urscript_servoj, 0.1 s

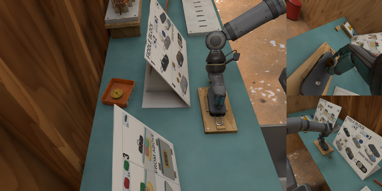R joints 13 31 18 90 32 62 -102, 497 111 65, 1 0 -100, 3 100 0, 25, tips 13 14 105, 13 65 105, 6 37 62. Torso joints 463. Base. Camera 677 622 724, 10 -65 -76, -99 -2 -12
servoj([0.2314, 0.5325, 0.3169, 1.5691, 0.5534, 1.0779, -1.7789])
rq_move(177)
set_thumb([0.013, 0.014, 0.105])
set_index([0.013, 0.065, 0.105])
set_middle([0.006, 0.037, 0.062])
set_torso([0.463])
set_base([0.000, 0.000, 0.0000])

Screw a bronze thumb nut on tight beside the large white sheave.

servoj([0.1587, 0.7971, 0.3719, 1.1597, 0.3000, 1.5420, -2.1116])
rq_move(178)
set_index([0.013, 0.064, 0.105])
